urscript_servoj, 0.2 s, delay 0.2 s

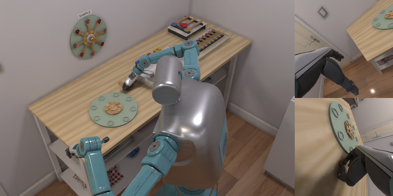R joints 94 82 -99 105 102 -33 -61, 524 -383 799, 34 -16 -93, 42 91 0, 2, tips 18 34 106, 19 58 107, 6 44 71. L joints 65 77 -28 132 79 -82 35, 456 305 972, 0 0 -100, -97 26 0, 96, tips 15 12 123, 21 -106 124, 4 -106 125. Torso joints 188. Base. Camera -111 979 2120, 25 -68 -68, -94 -33 -2
servoj([1.6485, 1.4335, -1.7214, 1.8346, 1.7860, -0.5819, -1.0595]) # right
rq_move(250) # right
set_thumb([0.018, 0.034, 0.106]) # right
set_index([0.019, 0.058, 0.107]) # right
set_middle([0.006, 0.044, 0.071]) # right
servoj([1.1342, 1.3525, -0.4944, 2.3103, 1.3736, -1.4377, 0.6084]) # left
rq_move(0) # left
set_thumb([0.015, 0.012, 0.123]) # left
set_index([0.021, -0.106, 0.124]) # left
set_middle([0.004, -0.106, 0.125]) # left
set_torso([0.188])
set_base([0.000, 0.000, 0.0000])

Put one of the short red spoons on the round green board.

servoj([1.6712, 1.4493, -1.6964, 1.8526, 1.7821, -0.6258, -1.0395]) # right
rq_move(255) # right
set_thumb([0.018, 0.036, 0.105]) # right
set_index([0.019, 0.055, 0.106]) # right
set_middle([0.007, 0.044, 0.067]) # right
set_base([0.000, 0.000, 0.0001])
